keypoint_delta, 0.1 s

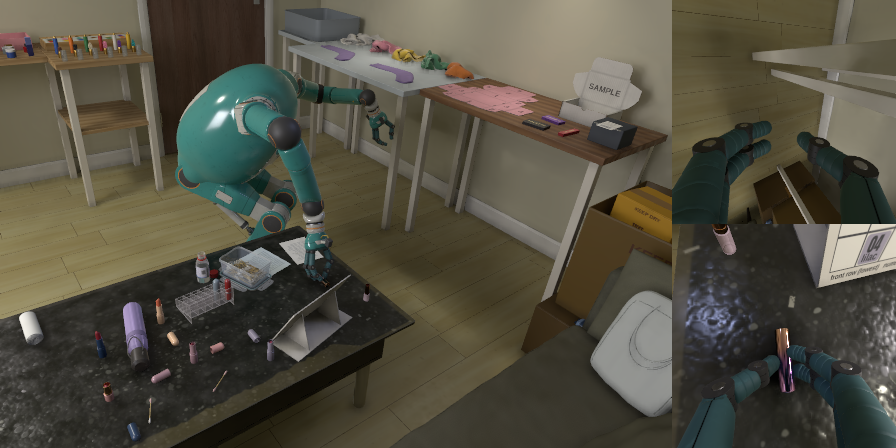R 14 1007 1346, 17 90 -40, -80 -11 -59, 10, tips 0 -13 145, 12 12 147, -12 17 147. L 295 864 2234, 49 86 13, 74 -48 47, 27, tips 0 23 145, 12 -21 146, -12 -21 146. Base. Camera 1438, 3 51 86, 100 -6 0

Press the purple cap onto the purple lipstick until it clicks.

R500490500492499494508501506t500505498i500496499m500495499 L500500500503498502497502498t500501499i500500500m500500500 B500500500
